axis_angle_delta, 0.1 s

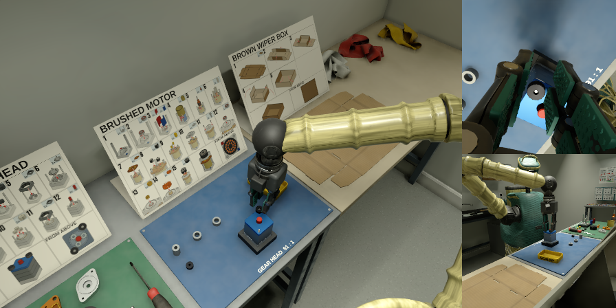R 571 -153 118, 1 0 -100, -85 -52 -1, 24. Camera 113 147 890, 61 -28 -74, -40 -92 1

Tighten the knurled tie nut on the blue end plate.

position: 0.5 0.6 0.0; rotation: -0.02 0.00 1.00 26.6
